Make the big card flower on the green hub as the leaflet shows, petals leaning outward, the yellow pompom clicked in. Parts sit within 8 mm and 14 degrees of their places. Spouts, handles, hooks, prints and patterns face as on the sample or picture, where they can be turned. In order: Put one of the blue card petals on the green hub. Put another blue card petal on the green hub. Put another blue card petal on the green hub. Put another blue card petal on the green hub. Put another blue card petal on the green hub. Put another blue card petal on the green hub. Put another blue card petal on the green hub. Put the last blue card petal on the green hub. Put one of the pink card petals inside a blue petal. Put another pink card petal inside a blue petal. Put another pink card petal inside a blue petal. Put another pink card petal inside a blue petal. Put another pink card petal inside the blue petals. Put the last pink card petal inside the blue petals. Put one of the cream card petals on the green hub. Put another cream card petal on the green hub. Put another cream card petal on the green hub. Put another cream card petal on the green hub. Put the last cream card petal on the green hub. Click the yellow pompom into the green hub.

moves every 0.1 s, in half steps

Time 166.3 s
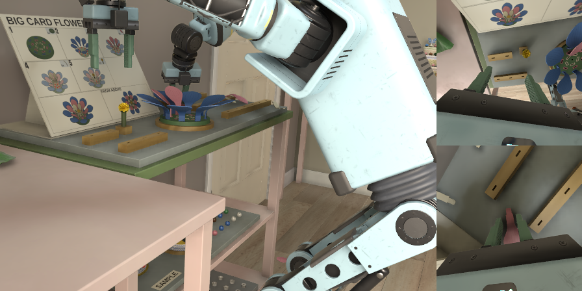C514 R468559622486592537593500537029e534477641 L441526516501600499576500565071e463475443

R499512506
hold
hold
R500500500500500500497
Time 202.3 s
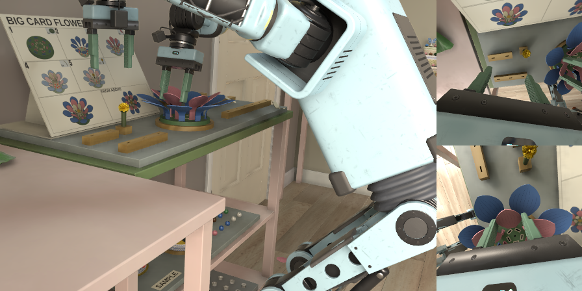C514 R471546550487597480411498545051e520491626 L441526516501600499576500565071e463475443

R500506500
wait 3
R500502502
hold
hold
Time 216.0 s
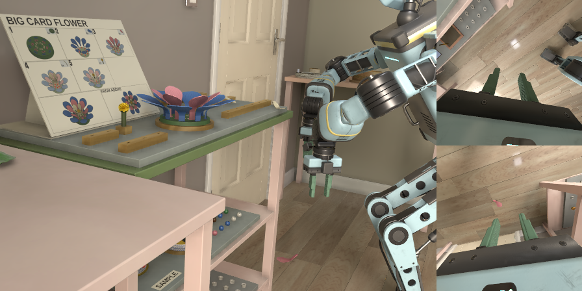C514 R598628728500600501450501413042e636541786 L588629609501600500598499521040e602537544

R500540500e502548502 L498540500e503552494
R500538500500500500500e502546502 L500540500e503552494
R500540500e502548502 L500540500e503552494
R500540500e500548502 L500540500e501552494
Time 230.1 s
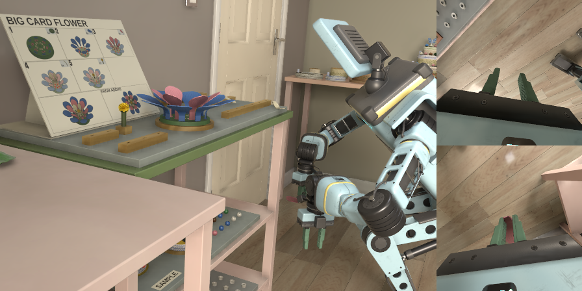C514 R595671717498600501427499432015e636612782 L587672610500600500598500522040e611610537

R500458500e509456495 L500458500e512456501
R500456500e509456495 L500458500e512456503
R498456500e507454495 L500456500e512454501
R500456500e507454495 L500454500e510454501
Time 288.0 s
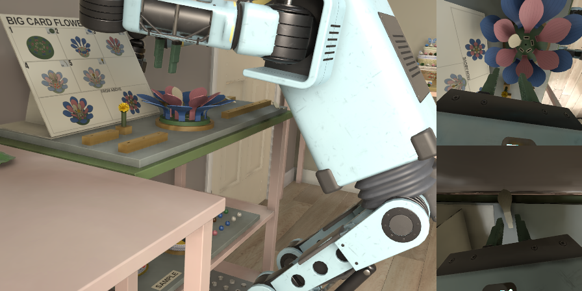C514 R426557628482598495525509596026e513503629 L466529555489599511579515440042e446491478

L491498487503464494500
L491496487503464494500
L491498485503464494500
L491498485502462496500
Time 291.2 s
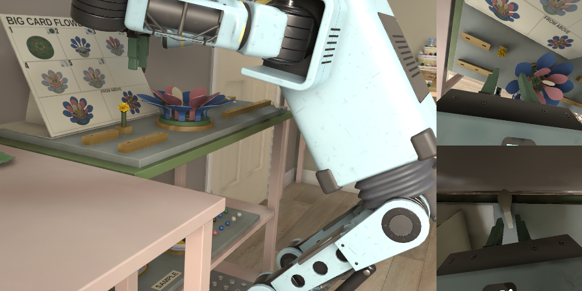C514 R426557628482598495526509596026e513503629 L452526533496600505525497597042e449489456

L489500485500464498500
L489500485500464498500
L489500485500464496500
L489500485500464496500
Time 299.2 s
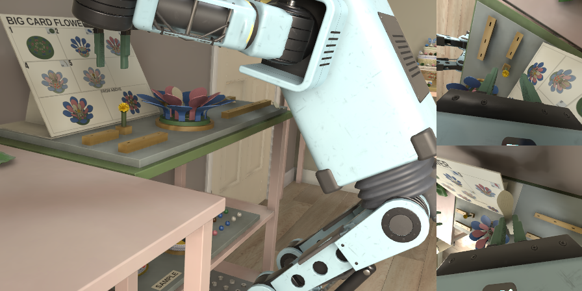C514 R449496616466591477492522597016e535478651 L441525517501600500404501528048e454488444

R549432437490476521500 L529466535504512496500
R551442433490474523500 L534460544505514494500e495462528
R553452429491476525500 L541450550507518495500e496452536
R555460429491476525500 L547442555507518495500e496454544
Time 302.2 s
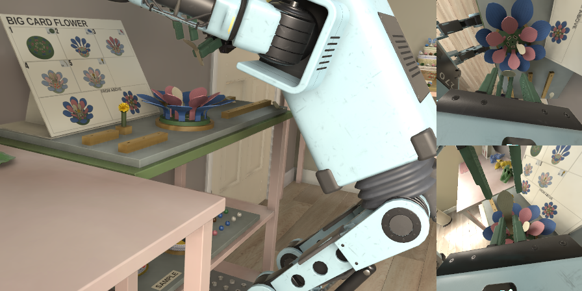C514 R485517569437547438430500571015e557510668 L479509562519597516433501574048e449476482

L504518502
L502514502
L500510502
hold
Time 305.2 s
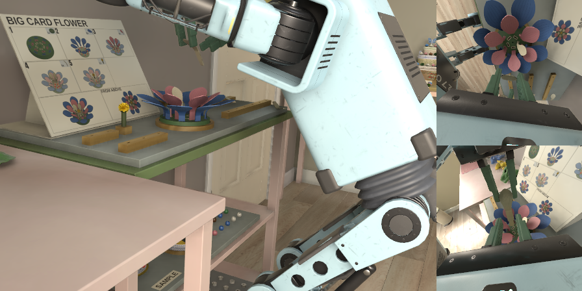C514 R491513574437547438430500571028e566507671 L480513563519597516433501574033e448478482

R504496504
hold
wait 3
R507494509 L496506498497502506500
R516488516 L490514495495506512500
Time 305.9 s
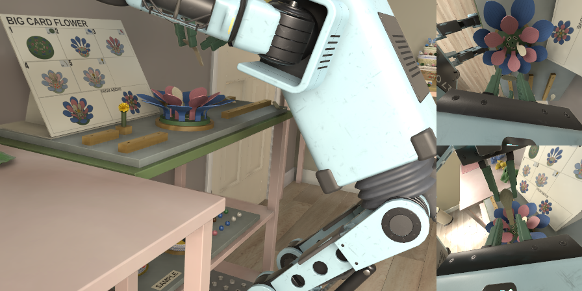C514 R491513575437547438430500571028e568506672 L479514563517597515433501574033e448477482

R526484525504500496500 L486522495490510517500
R527484529509500491512 L484526494488512521500
R525486535514500485500 L481530492486514523500
R524490539520500480500e514460501 L477532490483516524500
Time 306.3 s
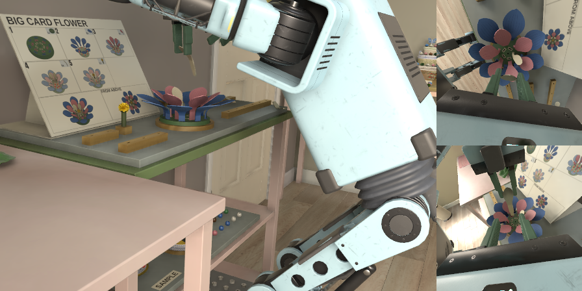C514 R497509580439552440430500571040e574501673 L477518561506600507439498579033e449476486

R524494539525500476500e506456501 L477534490481516526500
R522496540525500474500 L481532492481516524500
R520496542527500473500 L482532494484516522500
R518498542527500473500 L484536494484514518500
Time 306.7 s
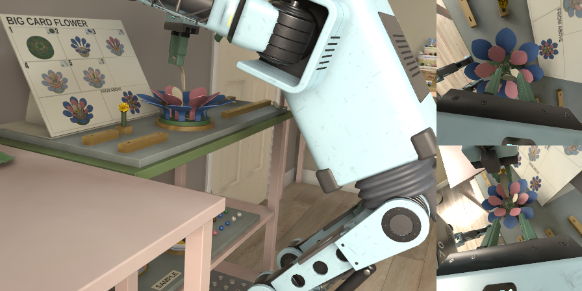C514 R502508591453575454430500572040e574493673 L472527559485599493451499587033e450475492

R516500540527500475500 L490540495489508513500
R514500542527500475500 L496544498493504509500
R514500540527500473500 L500542500e499510510
R514500542527500473500 L500538500498502502500
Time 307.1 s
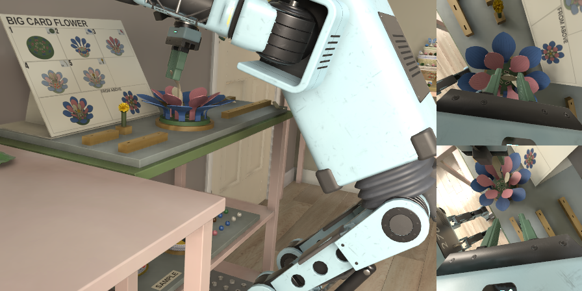C514 R506508600469590470430500572040e569487671 L470536559478597487455501589033e450477496

R514498540527500475500 L500530500
R512498537525500476500 L500522500
R512498535522500480500 L500512500
R511498533520500482500 L500506500
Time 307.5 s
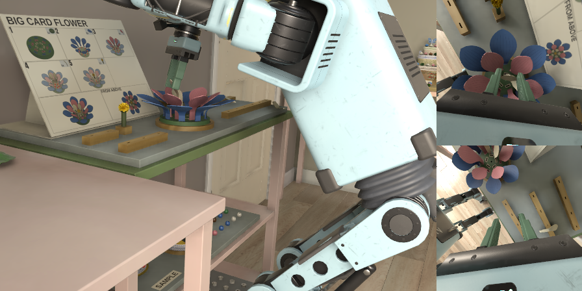C514 R509507608486598487430499572040e564482669 L470541559477597487456502590033e450480496

R511498529518500484500
R510498523516500486500e493482493
R506498519513500489500e497476492
R505498515509500491500e499482494
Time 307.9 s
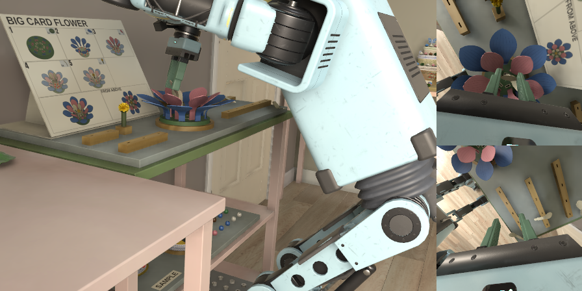C514 R511507614497600499430499571040e562478667 L470541559477597487456502590033e450480496

R503498508505500494500e498490496
hold
hold
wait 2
L500502500
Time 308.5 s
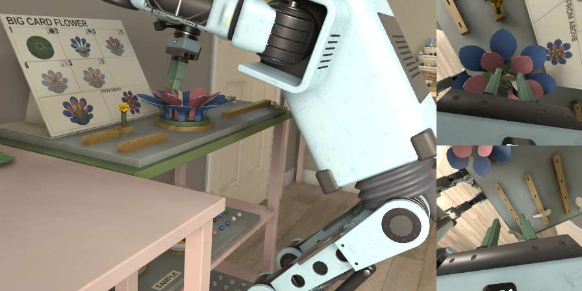C514 R511506615500600501430499571040e562477667 L470541559477597487456502590033e450480496

L500504498
L500506498
L500508500
L500508500
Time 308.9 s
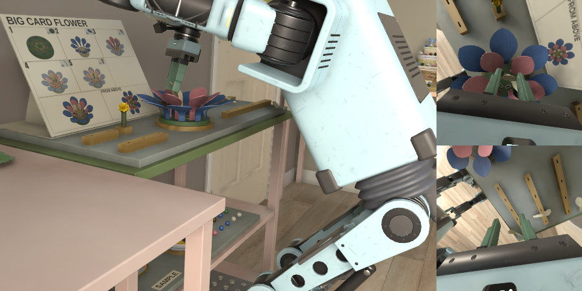C514 R511506615500600501430499571040e562477667 L470542558478597487456502590033e449481496

L500508500
L498508500502500498500
L498510500
L498512498502500496500
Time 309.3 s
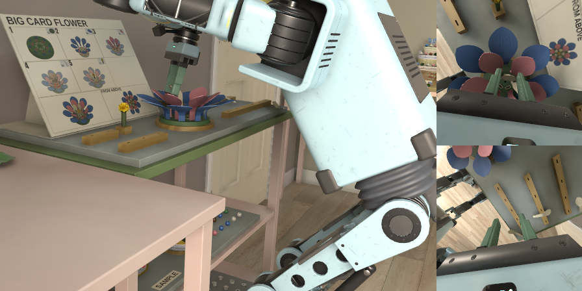C514 R511506615500600501430499571040e562477667 L470544558479597488456501590033e449482496

L498514498
L498514500500500498500
L500512500500500498500
L500510500
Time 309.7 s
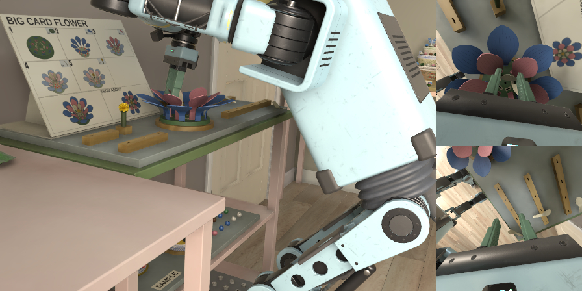C514 R511506615500600501430499571040e562477667 L470547558481597489456502590033e448484495

L500508500
hold
hold
L500502500
L500500500
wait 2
R507508507500494500497e516496504 L500500500500500500509
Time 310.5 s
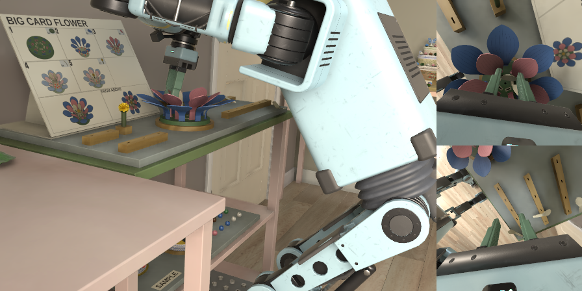C514 R511506615500600501430499571040e562477667 L470547558481597489456502590033e448484495

R516516516500486502500e533498509 L500498500
R527526529500478504497e551512517 L502488502
R536534538499474506500 L504476502
R547542549502468504497 L504462500
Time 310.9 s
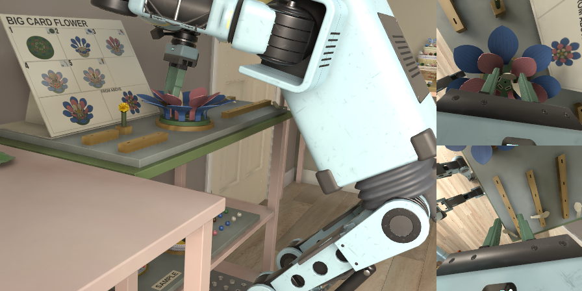C514 R516511619498600501422498562035e572480670 L470545558481597489456502590042e449483495

R552548558501464506500 L500450498502500498500
R556552560501464506497 L490442483503500494500
R556552558501464506500 L477440466503500492500
R554552558502462504500 L463454444505500490500e498484419
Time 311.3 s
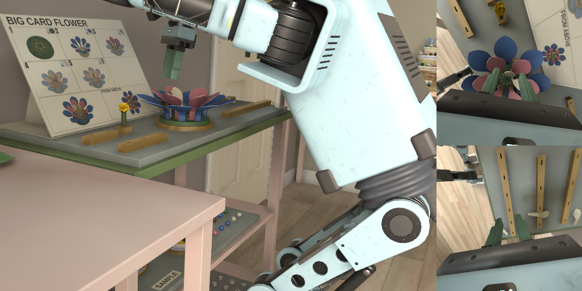C514 R529523633492600500407493536029e594491674 L468533555484598490456501590042e449478488

R554554558504462504500 L451468429505500490500
R555554556503464506500 L446480422505500490500
R554556558503464506500 L446486422505500490500
R551554553504466504500 L449492426505500490500
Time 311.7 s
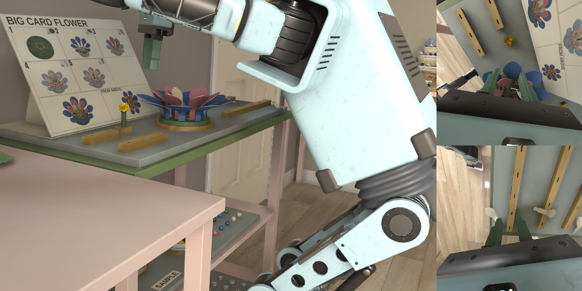C514 R539534644489599499401489513029e619498668 L458528541490599494456501590042e449480465

R547552549504468504500 L451496431503500492500
R540550544504472504500 L454498437503500494500
R532544537504476504500 L460498444503500494500
R527540529504480504500 L465498450503500494500
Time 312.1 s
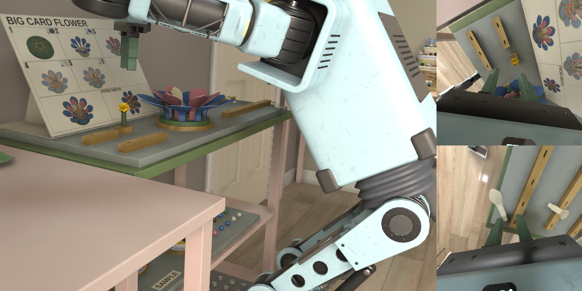C514 R550546655486599498402485488029e635500660 L447526525497600498456501590042e452485450

R522534522502484502500e528508481 L470496459502500496500
R514526516502488502500 L475496465500500496500
R509520511502490502500 L479494474500500496500
R506512505 L489496485
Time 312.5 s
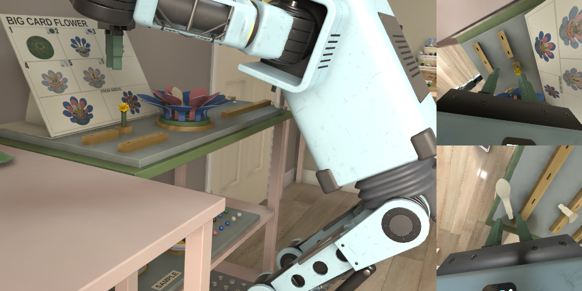C514 R553552659484599498404484478029e640501656 L441526517500600499456501590042e455487443

Le505492492
hold
hold
hold
hold
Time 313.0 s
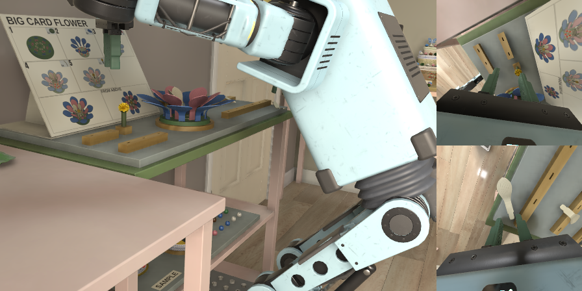C514 R554553659484599498404484477029e640501656 L441525516501600499456501590042e455486442

hold
R498504498502500496500
R496508496507500491500
R493514493507500487500
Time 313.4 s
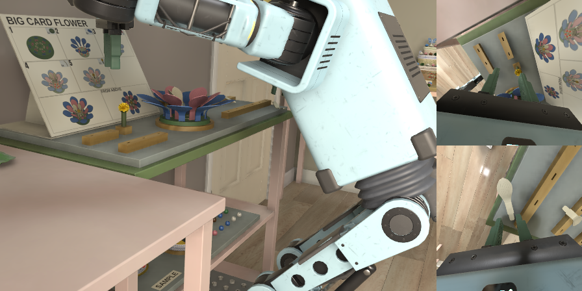C514 R553554658488599501403489477029e638500658 L441525516501600499456501590042e455486442

R491516491507502487500
R495516491507502487500
R495514491507500489500
R498518496505500492500
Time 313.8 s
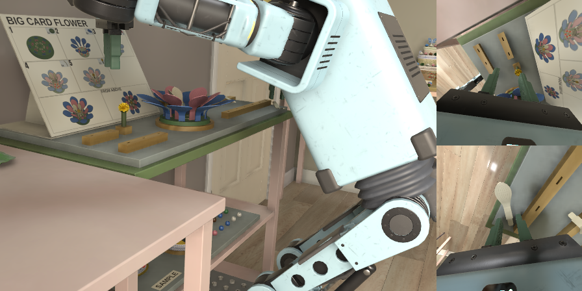C514 R552558657497600507403499477029e630500663 L441525516501600499456501590042e455485442

R500522500
R500522502 L500500500
R500520502
R500516500
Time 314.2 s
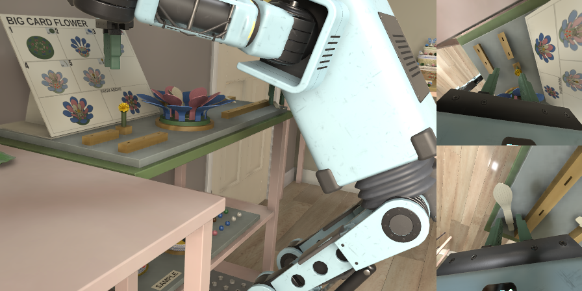C514 R552562657498600507403500477029e629500663 L441525516501600499456501590042e455486442

R500512500
hold
R500502500
R500500500500500498497
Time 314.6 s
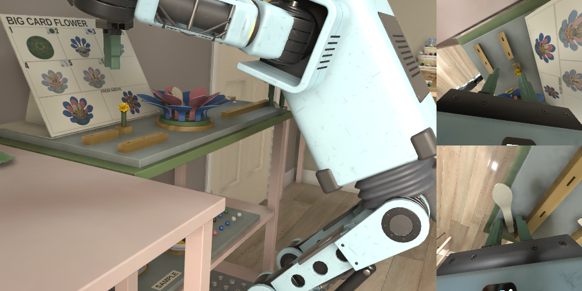C514 R552564657498600507403500477029e629500663 L441525516501600499456501590042e455486442

hold
R500500500500500500497
hold
R500500500500500500497
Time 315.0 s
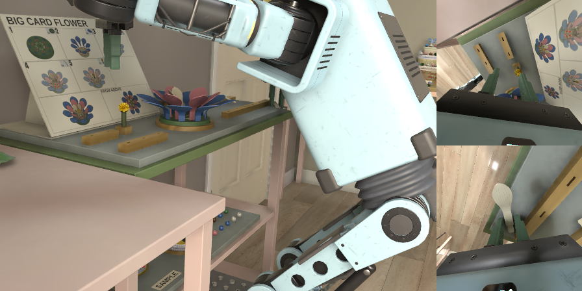C514 R552563657499600507403500477020e629501664 L441525516501600499456501590042e455486442

hold
R500500500500500500497
hold
R500500500500500500497
hold
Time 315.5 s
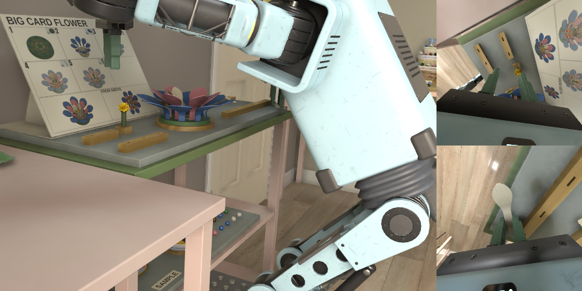C514 R552564657499600507403500477015e629501664 L441525516501600499456501590042e455486442

R500500500500500500497
hold
R500500500500500500497
R500494500500500500497
R500486500500500500497
R500478500500500500497
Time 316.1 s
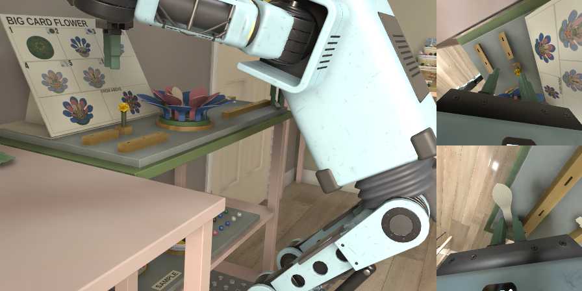C514 R552561657499600507403500477015e629500664 L441525516501600499456501590042e455486442

R500472502500500500497
R500470500500500500497
R500470500500500500497
R500476500500500500497
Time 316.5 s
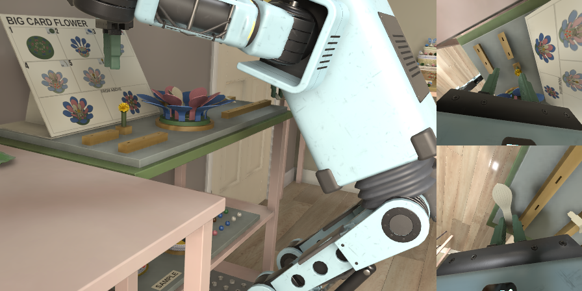C514 R552555657499600507403500477015e629500663 L441525516501600499456501590042e455486442

R500480500500500500497
R500488500500500500497
R500496500500500500497
R500500500500500500497
R500500500500500500497
R500500500500500500497
R500500500500500500497
R500502500500500500497
